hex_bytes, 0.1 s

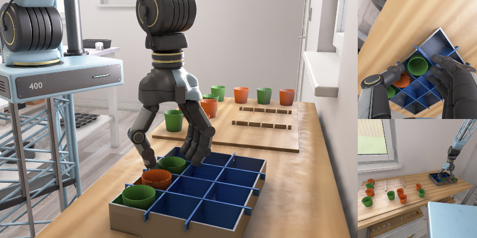R -16 280 676, 2 100 1, 93 -2 37, 64, tips 0 -44 176, 30 43 178, 0 43 178, -30 42 178. Camera 356, 0 29 96, 100 0 0

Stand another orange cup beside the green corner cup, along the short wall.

8037FD7BA800800800922800800800800800800800800800800800800
